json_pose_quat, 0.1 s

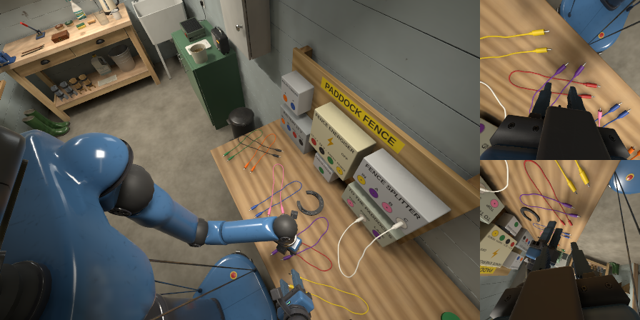R 338 -76 212, 29 65 -70, -87 -13 -48, 42. L 398 25 109, 2 -9 -100, -49 87 -9, 34. Base. Camera 277 -117 1024, 12 55 -83, 89 -42 -15
{"right": {"position": [0.338, -0.076, 0.212], "rotation": [0.378, -0.749, 0.539, 0.081], "gripper": 0.042}, "left": {"position": [0.398, 0.025, 0.109], "rotation": [0.003, 0.251, -0.967, 0.046], "gripper": 0.034}, "base": [0.000, 0.000, 0.000]}

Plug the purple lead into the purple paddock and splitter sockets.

{"right": {"position": [0.318, -0.074, 0.193], "rotation": [0.379, -0.642, 0.639, 0.190]}, "left": {"position": [0.392, 0.014, 0.083], "rotation": [0.048, 0.086, -0.995, 0.014]}}
